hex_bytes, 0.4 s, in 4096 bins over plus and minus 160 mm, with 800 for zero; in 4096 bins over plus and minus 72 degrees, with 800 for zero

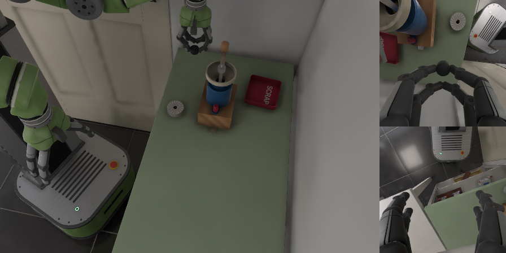R -302 682 364, 0 100 0, 53 0 85, 126, tips 18 -74 147, 18 74 147, -18 74 147, -18 -74 147. L 15 740 786, 0 100 0, -99 0 11, 20, tips 19 18 147, 18 -18 146, -18 -5 142, -18 6 142. Base. Camera 918, 0 84 54, 100 0 0

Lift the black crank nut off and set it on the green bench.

8048007FE800800800000800800800800800800800800800800800800801801BE6800800800F53800800800800800800800800800800800800800800800
